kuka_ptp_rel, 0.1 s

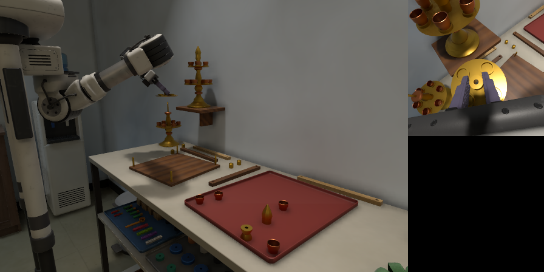R joints 41 116 -74 122 78 -104 -74, 710 101 321, 63 -32 -71, -45 -89 0, 25. Torso joints 601. Base. Camera 58 -953 387, 62 75 -22, 77 -64 -1

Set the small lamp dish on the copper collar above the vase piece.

PTP_REL {A1 -3.93, A2 -0.54, A3 -1.66, A4 -2.44, A5 -1.37, A6 1.30, A7 -1.43}
GRIP(11.8)
